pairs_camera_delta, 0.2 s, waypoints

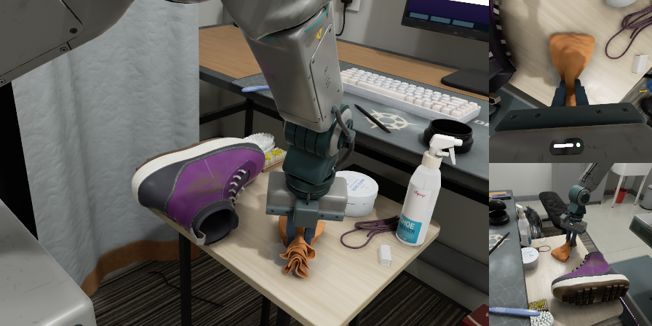R 86 120 704, -3 76 65, 99 9 -7, 15. Camera 1040, 5 -88 -48

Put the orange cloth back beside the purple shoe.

position x=-1 y=-35 z=+2 rotation rx=-0.4 ry=+2.0 rz=+1.5 grip=-6
